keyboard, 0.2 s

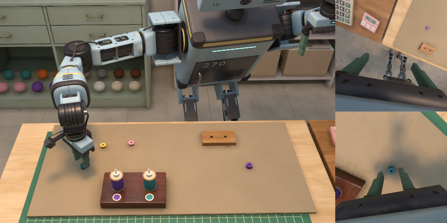R -288 949 820, -1 100 0, -72 -1 69, 40. L 474 636 1005, 0 100 0, -98 0 -19, 110. Base. Camera 996, 0 67 75, 100 0 0

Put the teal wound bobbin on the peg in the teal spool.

R> d1 f15 w1
